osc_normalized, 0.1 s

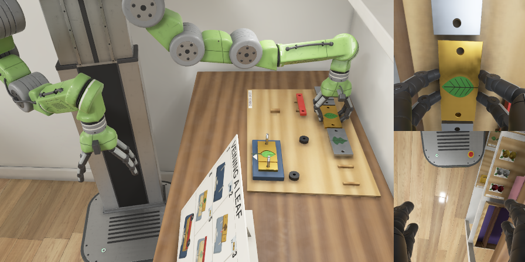R 316 38 92, 0 0 -100, 0 100 0, 126, tips 18 -74 147, 18 74 147, -18 74 147, -18 -74 147. L 117 778 29, 0 0 -100, -26 -97 0, 50, tips 18 32 146, 18 -33 146, -18 -33 146, -18 32 146. Base. Camera 1056 242 755, -79 6 -61, 12 99 -7

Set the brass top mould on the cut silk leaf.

[0.000, 0.000, 0.000, 0.000, 0.000, 0.000, -1.00, 0.000, 0.000, 0.000, 0.000, 0.000, 0.000, 0.000, 0.000, 0.000, 0.000, 0.000, 0.000, 0.004, -0.001, 0.000, 0.000, 0.000, 0.000, 0.44, 0.000, 0.000, 0.000, 0.000, 0.000, 0.000, 0.000, 0.000, 0.000, 0.000, 0.000, 0.000, 0.000, 0.000, 0.000]
